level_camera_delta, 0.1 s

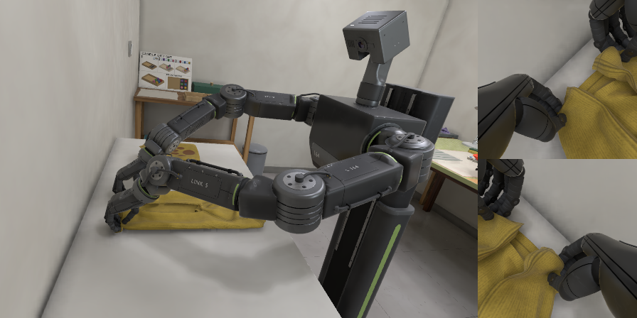R -251 459 725, 2 99 -11, -91 -3 -40, 0, tips 15 39 100, 19 51 105, 3 50 103, -10 47 102, -24 48 92. L -221 457 608, -3 99 11, 100 3 7, 0, tips 15 -40 100, 17 -52 105, 3 -50 104, -11 -46 102, -23 -48 92. Base. Camera 472, 6 37 93, 99 -15 0

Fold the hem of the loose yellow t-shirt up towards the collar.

R501499500500500499500t501517490i498484494m500493498r500499500l500499500 L501500500500500499500t501484491i499517493m501508497r500500500l500500500 B500500500
